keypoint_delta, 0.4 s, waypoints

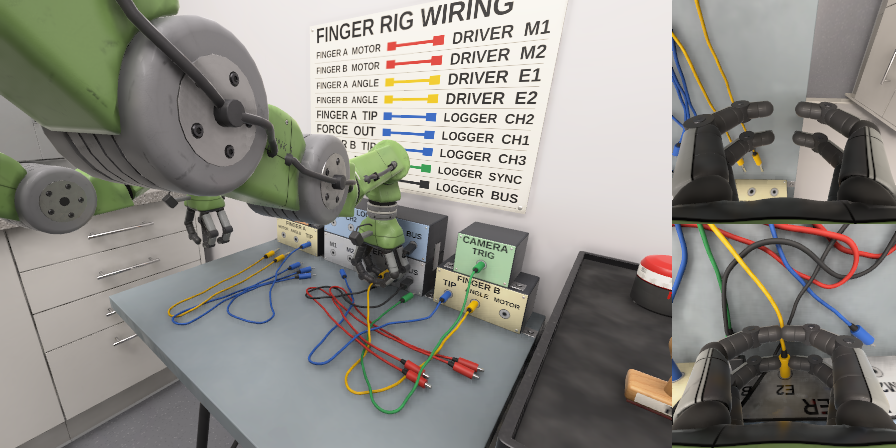R 94 349 644, 0 100 0, -74 0 67, 0, tips 18 -8 131, 18 4 131, -18 11 129, -18 -11 129. L -300 309 749, 0 100 0, -76 0 65, 21, tips 18 18 131, 18 -19 130, -18 -18 131, -18 18 131. Base. Camera 370, 0 32 95, 100 -1 0

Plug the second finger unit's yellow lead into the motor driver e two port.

R501496500498501499498500499t500496499i500506498m500500499r500499499 L501501501497500504504500497i500500500m500500500r500500500 B500499500
